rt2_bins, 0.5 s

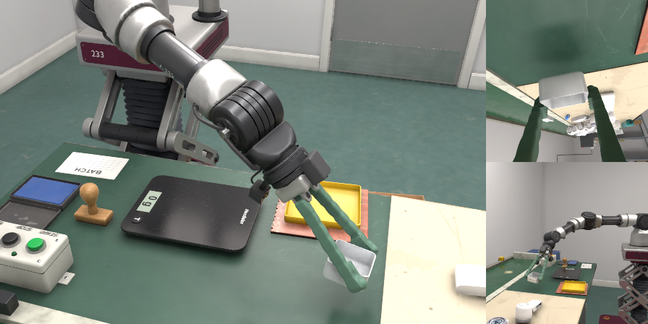R 626 611 73, 16 68 -71, -99 13 -11, 64. Camera 1175 599 588, -80 -23 -55, -28 96 0

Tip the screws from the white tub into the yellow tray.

0 60 93 132 67 95 154 128
